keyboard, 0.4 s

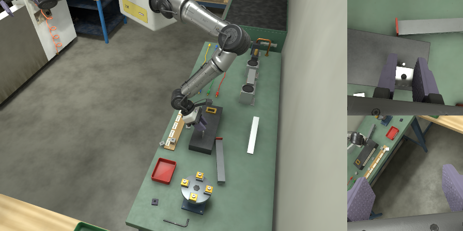R -583 425 1005, 51 61 -61, -85 25 -46, 94. L 124 898 809, 60 77 -19, -30 0 -95, 24. Base. Camera 1026, 0 72 70, 100 1 0

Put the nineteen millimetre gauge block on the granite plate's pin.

L> d5 f1 s1 x12
